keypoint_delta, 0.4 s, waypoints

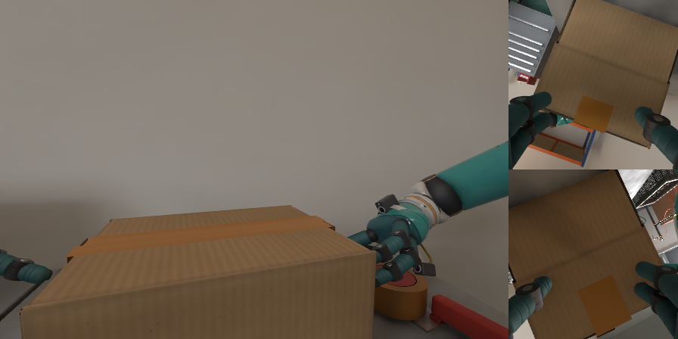R 124 158 320, -84 31 -44, 32 -36 -88, 83, tips 0 -51 146, 12 50 146, -12 50 146. L -223 120 206, 92 36 14, -26 30 92, 84, tips 0 51 146, 12 -49 147, -12 -50 147. Base. Camera 289, 0 9 100, 100 0 0

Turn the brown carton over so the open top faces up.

R500500500499502504502498496t500500500i500500500m500500500 L516544507504494500503480496t500501500i500500500m500500500 B500500500
